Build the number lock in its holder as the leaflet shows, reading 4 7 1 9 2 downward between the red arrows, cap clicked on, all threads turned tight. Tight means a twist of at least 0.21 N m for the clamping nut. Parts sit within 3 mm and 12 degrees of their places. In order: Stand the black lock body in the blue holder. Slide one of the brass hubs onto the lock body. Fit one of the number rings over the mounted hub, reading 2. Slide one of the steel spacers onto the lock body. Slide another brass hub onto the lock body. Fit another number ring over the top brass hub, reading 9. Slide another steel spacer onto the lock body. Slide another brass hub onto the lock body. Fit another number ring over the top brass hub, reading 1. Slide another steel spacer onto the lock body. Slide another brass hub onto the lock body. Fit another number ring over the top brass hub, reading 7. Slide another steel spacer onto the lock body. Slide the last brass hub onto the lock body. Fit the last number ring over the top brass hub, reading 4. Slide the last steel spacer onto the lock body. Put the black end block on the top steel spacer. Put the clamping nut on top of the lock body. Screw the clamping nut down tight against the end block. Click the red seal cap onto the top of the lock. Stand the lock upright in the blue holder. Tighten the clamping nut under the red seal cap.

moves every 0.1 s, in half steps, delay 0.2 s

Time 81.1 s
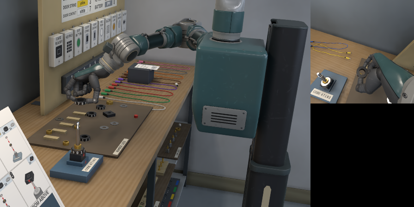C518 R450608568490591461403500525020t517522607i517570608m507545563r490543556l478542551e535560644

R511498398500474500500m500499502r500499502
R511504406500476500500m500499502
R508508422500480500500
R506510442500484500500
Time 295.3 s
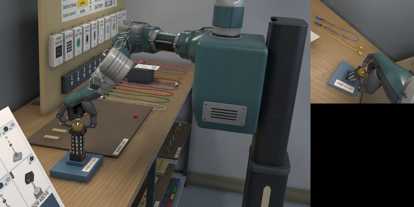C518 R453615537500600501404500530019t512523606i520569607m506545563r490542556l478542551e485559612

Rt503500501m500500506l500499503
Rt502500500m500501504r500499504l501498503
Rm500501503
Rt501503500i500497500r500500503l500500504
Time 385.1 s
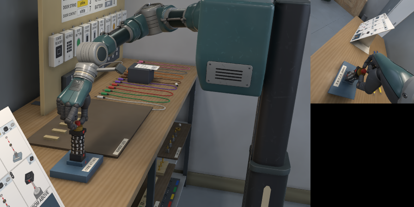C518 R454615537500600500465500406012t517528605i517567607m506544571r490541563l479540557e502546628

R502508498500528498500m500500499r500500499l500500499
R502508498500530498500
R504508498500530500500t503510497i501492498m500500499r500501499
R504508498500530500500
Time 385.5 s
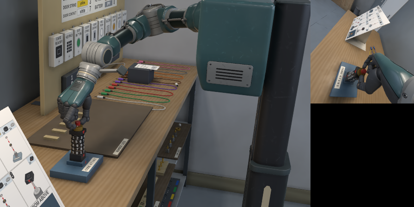C518 R453615537500600500449500414012t516528606i518566607m506544570r490541562l479540556e503547628

R504506496500528498500t503511496i501491497m500500499l500500499
R504506496502518498500
Rt504513495i501490496m500500499r499500499
hold
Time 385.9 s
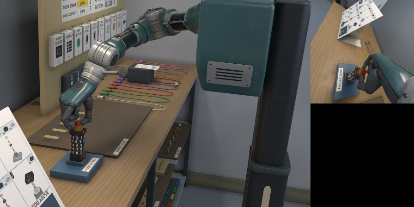C518 R453615537500600499433499426012t515528606i518566607m506544569r490541561l478540555e504551628

hold
R504508498500508500500t505514494i502488495m500500499r500500499l501501499
R504508498500516498500
R504508498502522498500t506516494i502487495m500500499
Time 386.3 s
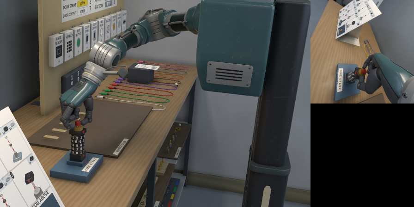C518 R453615537500600500431500428012t514528606i517566607m506544568r490541560l478540555e504551628

R502508498502524498500
R502508498500516500500t506517492i502486494m500500499r500501499
R502508498500508500500
Rt508518492i503485494m500500499l500500499
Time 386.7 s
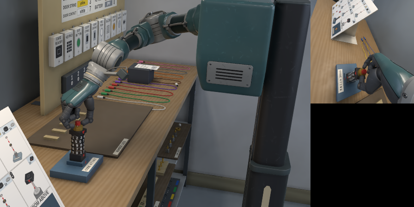C518 R453615537500600500422500438012t514528606i518566607m506544567r490541560l479541554e504554628

hold
Rt508519491i503484493r500500499
R504508498502510498500
R504508498502516498500t507521490i502483492m500501499r500500499
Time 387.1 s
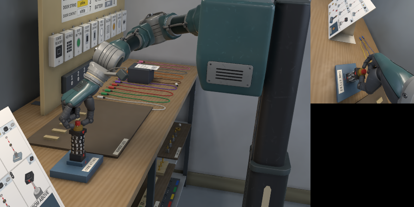C518 R453615537500600500420499440012t515528606i519566607m506544566r490542559l479541553e505555628

R504508496500522498500e498512494
R504510496500524498500t508522489i501482491m500500499l500501499e498514494
Re498510494
R506510496502508498500t508523488i499481490m500500499r500501499
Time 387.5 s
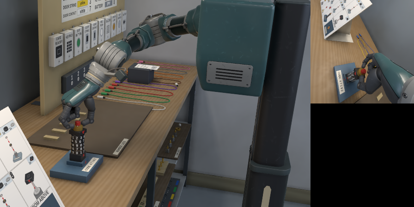C518 R453615537500600500414500449012t514528606i522566607m506545565r490542558l478541553e504556627

hold
R506510496t508524487i498480489
Rt508524487i496479488m500500499r500500499l500500499
hold
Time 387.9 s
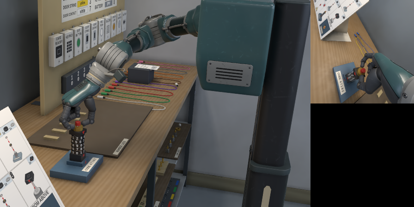C518 R453615537500600500412500453011t516529606i526565607m506545564r490543557l478542552e504557626

Rt509525487i503479489
hold
R502508498500504500500t505513494i502489495
R502508498500508500500t500500499i500499500
R502508500502512500500t500499500i500501500
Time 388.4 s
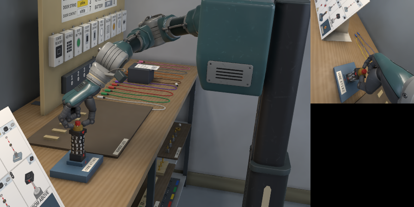C518 R453615537500600500412500453012t515529606i517566608m506545563r490543556l478542551e504557626

R502504498502514500500t500498500i499502500
R502500498500516500500t500497501i499503500
R502494498500518500500t500497500i500503500
R502492498500518500500t500496500
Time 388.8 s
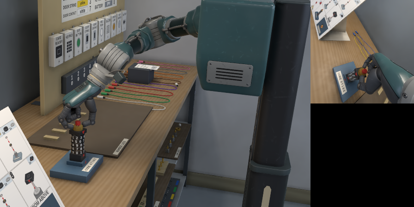C518 R453616537500600500409500459013t514528606i517568608m506545563r490543556l478542551e504558625

R502496496502514500500t501497500m500499504r500499502l501499503
R502500498502508500500m500499507r500498506l500499503
R502500498500504500500t502500500m500499507l501498506
Rm500500506r500499503l500499503
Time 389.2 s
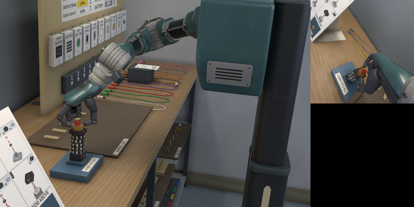C518 R453615537500600500405500470019t514523606i517570608m506544564r490542557l478541552e503560624

Ri499500500m500500504r500500502l500500503
Rm500500503r500500502l500500502
R500500498502498500500r500500502
R500498498500494500500r500500502
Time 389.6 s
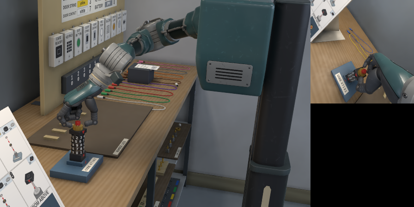C518 R454615537500600500404500471019t516523606i517571608m506543573r490541562l478540557e503560624

R500498498500484500500r500500502l501500501
R502498498500468500500
R502500498500448500500e511466522
R500498498500430502500l500499501
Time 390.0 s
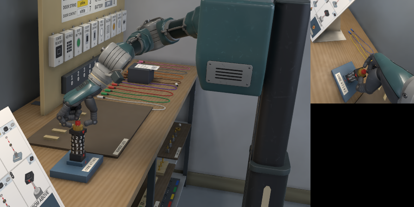C518 R453614537500600500406500466019t516523606i517571608m506543574r490541565l478540559e503559624

R500496498500422502500
R500496496500422502500e486436506
R498496496500426502500
R496498498500430502500
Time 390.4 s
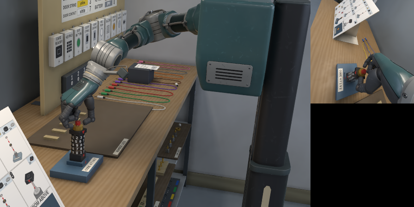C518 R454615537501600501431501428019t516523606i517571608m506543574r490541566l479539560e504551628

R500500498500432502500
R502498496498448502500
hold
R502500496500494500500
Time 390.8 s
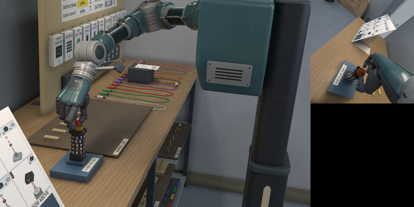C518 R454615537500600501476501403019t516523606i517571608m506543574r490541566l479539560e500544626

hold
Ri500499500
R502502498t501506500i501493500
R504504498t501511500i501489500
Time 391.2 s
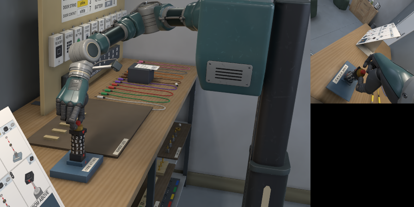C518 R454615537500600500487500401019t516523606i517571608m506543574r490541566l479539560e499545626

R504504498t501504499i501497498r500500499l500500499
R504502498t501511496i502491495m500500497r500500497l500500498
Rt502519491i503483490l501500497
Rt503523489i504480488m500500497r500500497
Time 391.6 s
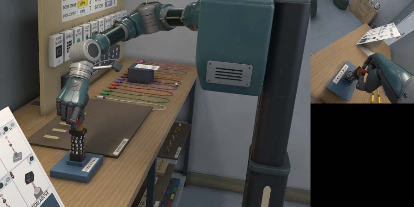C518 R454615537500600500487500401012t517527606i518566607m506543574r490540565l479539559e499545626

R504506498i505478487m500500497r500500497l501501497
R502510496500502500500t504524488i505477487m500500497r500500497
R502510496500510500500m500500497r500500497l500501498
R504510496500520500500m500500497r500500497l500500498e504494504
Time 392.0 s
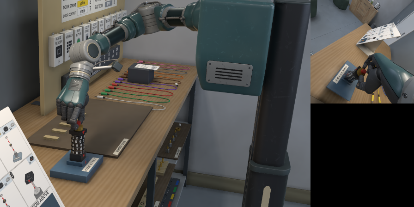C518 R454615537500600500487500401012t517528606i517566607m506543569r490540561l479539556e499545626

R504512498500526498500e508494508
R502512498500528498500m500500497r500501498l500501498e506494506
R502510498500530498500
R504510498500530498500
